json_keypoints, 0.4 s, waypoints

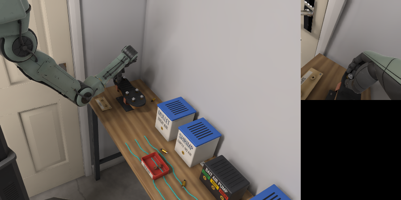R 686 102 118, 0 -1 -100, 45 89 -1, 20, tips 20 37 148, 31 76 149, 8 76 150, -13 50 71. Base. Camera -297 -788 1014, 66 43 -62, 60 -79 9
{"arm": {"points": [685.6, 102.5, 238.0, 676.5, 83.9, 118.2, 694.6, 119.5, 117.9], "thumb": [19.7, 37.0, 147.7], "index": [31.3, 75.6, 149.5], "middle": [7.5, 76.5, 149.7], "ring": [-13.4, 50.4, 71.3]}, "base": [0.0, 0.0, 0.000]}

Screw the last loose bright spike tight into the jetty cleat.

{"arm": {"points": [687.2, 101.5, 239.1, 689.8, 80.8, 119.1, 684.3, 121.8, 119.1], "thumb": [19.7, 36.0, 148.7], "index": [31.2, 76.4, 149.5], "ring": [-13.4, 49.0, 78.5]}}
